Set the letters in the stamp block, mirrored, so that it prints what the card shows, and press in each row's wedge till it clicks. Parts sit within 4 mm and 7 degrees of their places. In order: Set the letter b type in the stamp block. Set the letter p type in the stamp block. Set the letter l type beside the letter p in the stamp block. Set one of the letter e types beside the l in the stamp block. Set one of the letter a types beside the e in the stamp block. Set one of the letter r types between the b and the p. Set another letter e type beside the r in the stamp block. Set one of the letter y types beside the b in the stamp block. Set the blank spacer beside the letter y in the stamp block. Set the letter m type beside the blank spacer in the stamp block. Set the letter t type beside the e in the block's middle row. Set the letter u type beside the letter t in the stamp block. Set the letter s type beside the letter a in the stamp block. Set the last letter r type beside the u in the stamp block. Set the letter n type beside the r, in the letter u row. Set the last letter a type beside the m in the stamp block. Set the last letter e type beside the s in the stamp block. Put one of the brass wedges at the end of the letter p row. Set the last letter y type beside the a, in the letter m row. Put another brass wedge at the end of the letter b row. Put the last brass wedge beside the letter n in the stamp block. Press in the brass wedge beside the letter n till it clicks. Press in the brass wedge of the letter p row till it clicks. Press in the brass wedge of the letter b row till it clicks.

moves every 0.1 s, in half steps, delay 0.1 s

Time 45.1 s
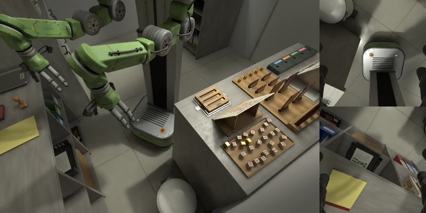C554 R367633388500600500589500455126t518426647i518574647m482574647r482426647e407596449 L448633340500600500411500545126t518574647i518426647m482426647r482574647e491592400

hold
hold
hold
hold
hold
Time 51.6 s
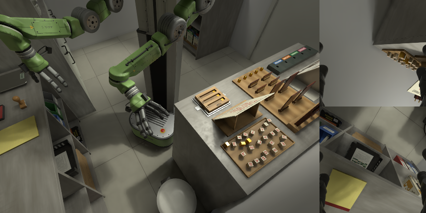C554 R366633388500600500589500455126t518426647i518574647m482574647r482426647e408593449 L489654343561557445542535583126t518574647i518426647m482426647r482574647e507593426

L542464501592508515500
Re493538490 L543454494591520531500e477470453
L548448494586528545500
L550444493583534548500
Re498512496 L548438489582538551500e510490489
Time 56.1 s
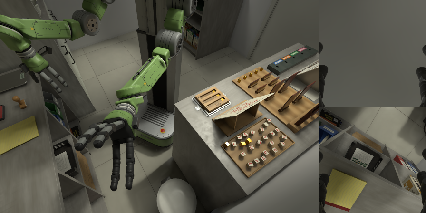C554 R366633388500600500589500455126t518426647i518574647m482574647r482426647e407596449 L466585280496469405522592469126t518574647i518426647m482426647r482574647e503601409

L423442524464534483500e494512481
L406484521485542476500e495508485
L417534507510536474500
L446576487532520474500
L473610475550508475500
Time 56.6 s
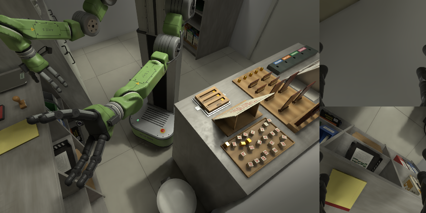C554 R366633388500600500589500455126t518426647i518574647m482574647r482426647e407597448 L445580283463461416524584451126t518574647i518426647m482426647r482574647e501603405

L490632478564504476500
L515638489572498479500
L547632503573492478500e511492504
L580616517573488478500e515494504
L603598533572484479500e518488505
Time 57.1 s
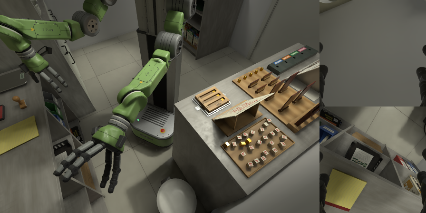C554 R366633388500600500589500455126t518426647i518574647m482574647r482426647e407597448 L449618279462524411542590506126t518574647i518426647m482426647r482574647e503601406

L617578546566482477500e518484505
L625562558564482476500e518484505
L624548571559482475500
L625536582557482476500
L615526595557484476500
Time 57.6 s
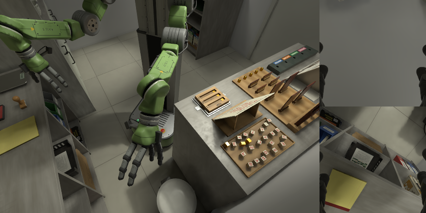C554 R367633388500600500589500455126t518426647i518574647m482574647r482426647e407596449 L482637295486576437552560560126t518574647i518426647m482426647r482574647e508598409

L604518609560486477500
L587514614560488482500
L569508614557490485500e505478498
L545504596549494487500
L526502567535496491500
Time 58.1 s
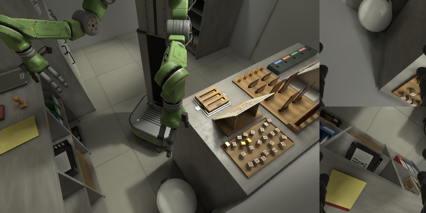C554 R367633388500600500589500455126t518426647i518574647m482574647r482426647e407596448 L506642325505598482551513585126t518574647i518426647m482426647r482574647e512592412

L511502539520498495500
L503500516
hold
L501498502502500499500
hold
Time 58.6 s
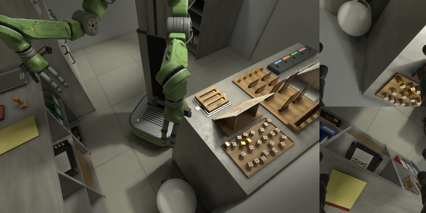C554 R366633388500600500589500455126t518426647i518574647m482574647r482426647e407596448 L509642332509599495550500587126t518574647i518426647m482426647r482574647e512589412

hold
R501502502 L498508501
R501514502e499516498 L499520503e499518498
R501530502e499532498 L501532502e499532498
R501544502e499544498 L501544502e499542498
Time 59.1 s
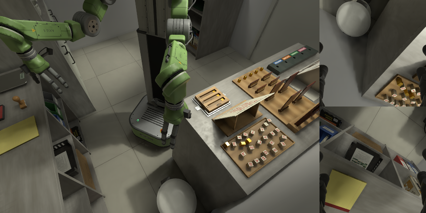C554 R367635388500600500589500455126t518426647i518574647m482574647r482426647e407597448 L509646332509599495550500587126t518574647i518426647m482426647r482574647e512591411

R501552502e500548500 L501552502e499546498
R501550502e500548500 L501548502e500548500
R501546502e499546498 L501544502e499546498
R501542502e499546498 L501544502e499544498
R501542502e499544498 L501544502e499544498
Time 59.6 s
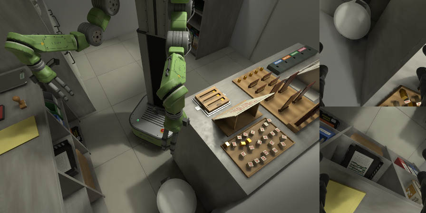C554 R367649388500600500589500455126t518426647i518574647m482574647r482426647e407610449 L509659332509599495550500587126t518574647i518426647m482426647r482574647e512603412

R499538503e499542498 L501538502e499544498
R499528503e498536496 L501528502e499540498
R501514502 L501514502e499524498
hold
hold
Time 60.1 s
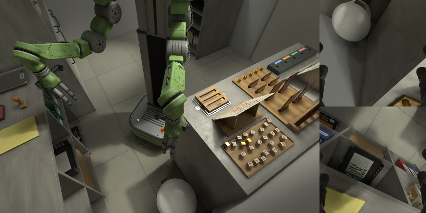C554 R366657388500600500589500455126t518426647i518574647m482574647r482426647e407620448 L509667332509599495550500587126t518574647i518426647m482426647r482574647e512613411

hold
hold
L507490506501498497500t500498500i500502500m500502500r500498500
L516478510502498495500t500493500i500507500m500507500r500493500
L532460518502496490500t500488500i500512500m500512500r500488500
L551444525504494489500t500489500i500511500m500511500r500489500
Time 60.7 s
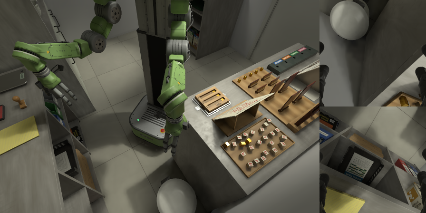C554 R367657388500600500589500455126t518426647i518574647m482574647r482426647e407620448 L510665333511599496549498587126t518571647i518429647m482429647r482571647e512612412

L570436523510494493500t500491500i500511500m500511500r500489500
L583436518515492500500t500494500i500511500m500511500r500489500
L589448512515492509500t500496500i500511500m500511500r500489500e524470470
L590460510509494516500t500495500i500511500m500511500r500489500e531480473
L584476515501494522500t500493500i500511500m500511500r500489500
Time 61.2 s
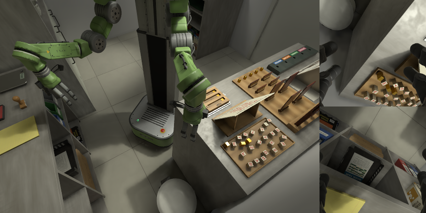C554 R366657388500600500589500455126t518426647i518574647m482574647r482426647e407620448 L529649338513599505544490589093t518557647i518447647m482447647r482553647e516605410

L577486524493490523500t500492500i500504500m500504500r500496500
L565494543491486524500t500491500i500504500m500504500r500496500e524508524
L553500559493484523500t500492500i500503500m500503500r500497500e516512535
L542510578494478520500t500499500i500508499m500508499r500492499e502514552
L531514593496474515500i500501500m500501500r500499500e486514566
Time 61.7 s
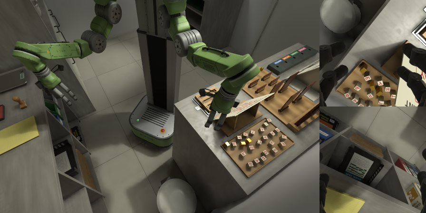C554 R367657388500600500589500455126t518426647i518574647m482574647r482426647e407620448 L548646347490600501535502594072t518545647i518457647m482457647r482543647e523604413

L519516605499470507500t500498500e468518574
L509518612502466499500t500492499i500507499m500507499r500493499
L501520614507460490500t500499500i500499500m500499500r500501500
L497522611510454482500t500499500
L495524601513452475500t500501500
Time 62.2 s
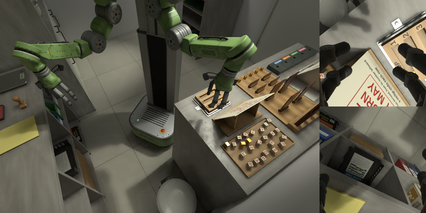C554 R367657388500600500589500455126t518426647i518574647m482574647r482426647e407620448 L553651374487599495505506600062t518540647i518463646m482463646r482537646e513609434

L495524586514456472500
L497518561509468476500
L499512536506480484500
L501506517505490491500
hold
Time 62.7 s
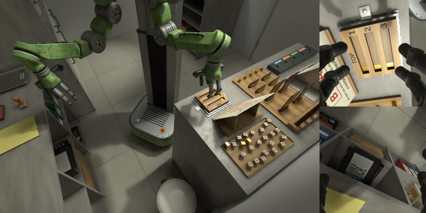C554 R366657388500600500589500455126t518426647i518574647m482574647r482426647e407620448 L552656394508600501471501596067t518541647i518459647m482459647r482541647e499613450

Le503524497
Le503524497
R501498502
Lt500497500i500503500m500503500r500497500
L505500496501508502500t500492500i500508500m500508500r500492500
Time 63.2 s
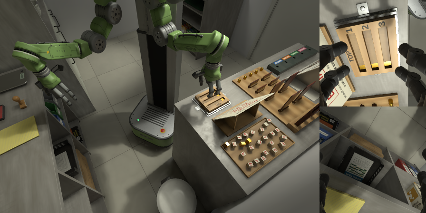C554 R366657388500600500589500455126t518426647i518574647m482574647r482426647e407620448 L552656394510599503470500595067t518541647i518459647m482459647r482541647e500614450

L512498488502520504500t500488500i500512500m500512500r500488500
L522496475502538505500t500488500i500512500m500512500r500488500
L528496461503554507500t500488500i500512500m500512500r500488500
Re500498500 L534492449504568509500t500495500i500505500m500505500r500495500e550514440
L539488441503576512500t500495499i500509498m500509498r500492498e555500433
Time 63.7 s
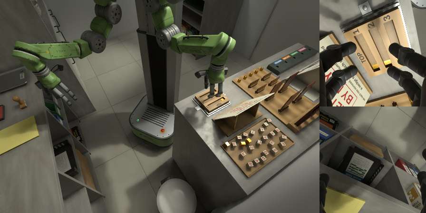C554 R366657388500600500589500455126t518426647i518574647m482574647r482426647e407620448 L556655389506600503497497600039t518527647i518472647m482472647r482528647e505615443

Re501500502 L541480435501578513500t500498500i500502500m500502500r500498500e555474433
L540468434499578512500t500498500i500502500m500502500r500497500
L544452432493574510500t500492498i500510497m500510497r500489497
L548436432486566508500t500498500i500502500m500502500r500499500
L548432432484552503500t500497499i500504499m500504499r500496499
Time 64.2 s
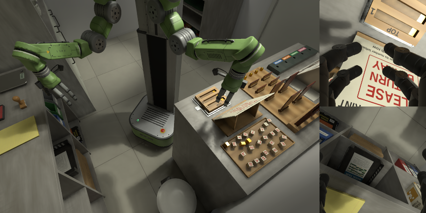C554 R367657388500600500589500455126t518426647i518574647m482574647r482426647e407620448 L567648371497600502564500577025t518520646i518479646m482479646r482521646e521610425

L546438431486540493500t500492498i500511497m500511497r500489497
L544458423494530492500t500502501i500498501m500498501r500501501
Re500502500 L543482415503524492500r500504502e549474425
L538506408507522497500t500506502e548470417
L530526405510522502500e546470413
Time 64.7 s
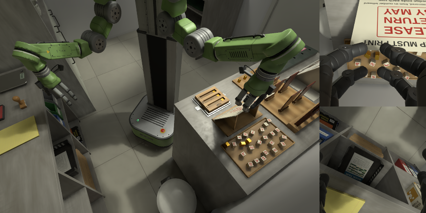C554 R367657388500600500589500455126t518426647i518574647m482574647r482426647e407620448 L579636350498600497588503548019t518518646i518483646m482483646r482516646e535601407

L521544405509520505500e541482416
L514558410505520502500
L508570415502520499500
L502574418497518499500
L500580423492518497500
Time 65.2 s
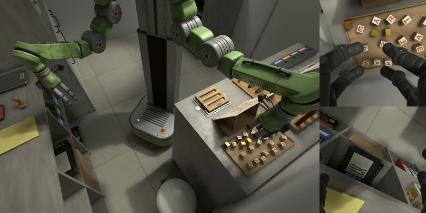C554 R367657388500600500589500455126t518426647i518574647m482574647r482426647e407620448 L585648324495600506596503528024t518520647i518480646m482480646r482519647e546597384

L498582428486518493500
L498578437483518492500
L497568444485516491500
L498550461488512492500
L499532478491508495500
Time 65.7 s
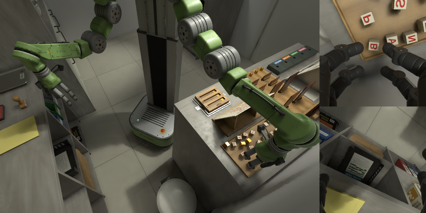C554 R367657388500600500589500455126t518426647i518574647m482574647r482426647e407620448 L585668305498600499599502511024t518520647i518480646m482480646r482519647e548599373

L497518493
hold
hold
hold
hold
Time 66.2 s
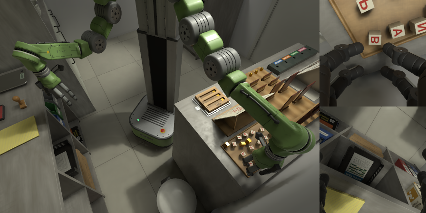C554 R367657388500600500589500455126t518426647i518574647m482574647r482426647e407620448 L585673301500600495600501507024t518520647i518480646m482480646r482519647e548599372

hold
L500496504
hold
hold
hold
L501506506t500499500i500501500m500501500r500499500
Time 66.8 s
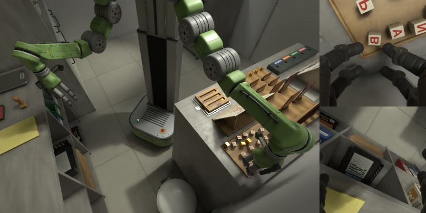C554 R367657388500600500589500455126t518426647i518574647m482574647r482426647e407620448 L585673302500600495600501508024t518520647i518480646m482480646r482519647e548600372

L501516508
L501518506
L502512504499500498500
L499508503
L497504503t500497500i500502500m500502500r500497500
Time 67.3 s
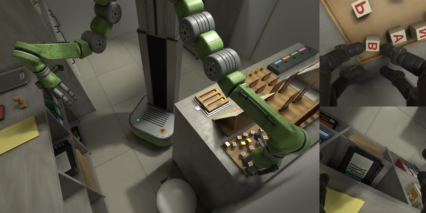C554 R367657388500600500589500455126t518426647i518574647m482574647r482426647e407620448 L586677302500600495600500508022t518519647i518481646m482481646r482519647e548600372

Lt500495500i500504500m500504500r500495500
Li500504500m500504500r500496500
L499498503t500498499r500497499
Lt500492497i500511496m500510496r500489496
Lt500486494i500520491m500518492r500481491
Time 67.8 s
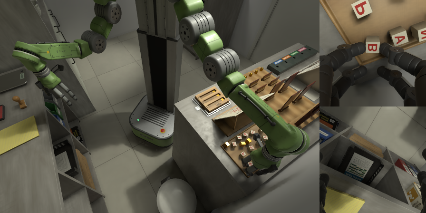C554 R367657388500600500589500455126t518426647i518574647m482574647r482426647e407620448 L585678302500600495600500508016t518515646i518484647m482485646r482514646e548601372

L499496503t500484493i500523489m500521490r500479490
L499484503i500522490m500513494r500487493
L499468503t500486494i500521491m500511495r500489495
L496440506501498502500t500487495i500519493m500509496r500491496
L492416510501494502500t500488495i500517493m500508497r500492497
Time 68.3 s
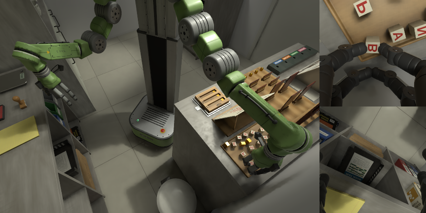C554 R367657388500600500589500455126t518426647i518574647m482574647r482426647e407620448 L585673302500600495600500508012t518514646i518485646m482494643r482505643e548601373

L479402522500480504500t500489496i500516494m500507498r500493498
L466400537500468509500t500490496i500514494m500505498r500495498
L455406551501456513500t500492497i500512496m500503499r500497499
L447416563500446515500t500494498i500509497m500501500r500499500
L442432575501438517500t500495499i500507498m500499501r500501501
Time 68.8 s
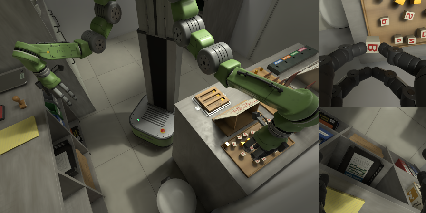C554 R367657388500600500589500455126t518426647i518574647m482574647r482426647e407620448 L577648311495600493593507535013t518514646i518485646m482493644r482505644e544599380

L437446583504434518500t500496499i500505498m500497501r500503501
L436462591506430519500t500496499i500504499m500497501r500503501
L438480596507430521500t500497499i500503499m500496501r500504501e457496585
L444502600510430522500e459516584
L452522603514434520500t500498499i500503499m500497501r500503501e459528580
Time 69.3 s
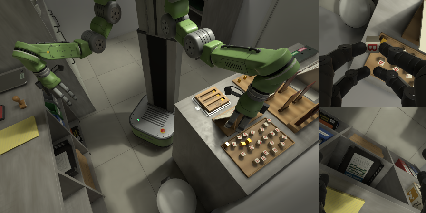C554 R367657388500600500589500455126t518426647i518574647m482574647r482426647e407620448 L560638334485598489553517583015t518515647i518484647m482489645r482509645e533597402

L460540601517440519500e461534575
Re499500498 L470552599519446518500i500503499e463536569
L475558599520450515500
L479558599522454510500t500496498i500505498m500501499r500499499
L484556601523458503500i500506498m500502499r500498499
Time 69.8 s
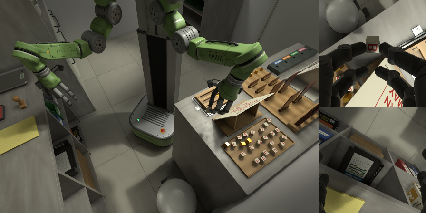C554 R367657388500600500589500455126t518426647i518574647m482574647r482426647e407620448 L551650361476597493502507600015t518515647i518484647m482487646r482511646e521606423

L489554606525460497500t500495498m500503499r500497499
L496546607528462489500t500493497i500511496m500507497r500493497
L504538606529464482500t500489496i500515494m500511496r500490496
L512530600522466477500t500490496m500508496
L516522589514472474500t500491497i500513495m500505498r500495498
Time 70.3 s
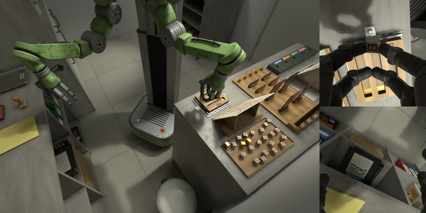C554 R366657388500600500589500455126t518426647i518574647m482574647r482426647e407620448 L550662389485599508465487593013t518514646i518485646m482493643r482506643e508609438

L512516565509480476500t500492497i500512496m500503499r500497499
L509512540503488483500t500493498i500510497m500501500r500499500
L506506519500494491500t500494498i500509497m500500501r500500501
Lt500496499i500507498m500498501r500501501
Li500506498m500497501r500502501
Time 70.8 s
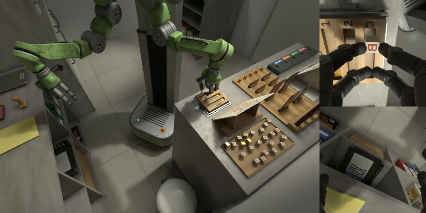C554 R366657388500600500589500455126t518426647i518574647m482574647r482426647e407620448 L553665402499599511450490586014t518514647i518484646m482492644r482507644e499612447

Lt500497499i500505499m500497501r500503501
Lt500497499i500504499m500497501r500504501
L501500502t500498499i500503499m500497501
L501502502
L502502499r500502500
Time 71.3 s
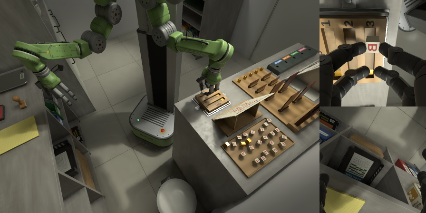C554 R366657388500600500589500455126t518426647i518574647m482574647r482426647e407620448 L553665401499599512450490586015t518515647i518484647m482488646r482510646e499612447

Li500503499m500499500
Li500504499r500501500
Lt500496498i500506498m500502499r500497499
Lt500494498i500509497m500505498r500494498
L501506502t500493497i500510496m500507497r500493497
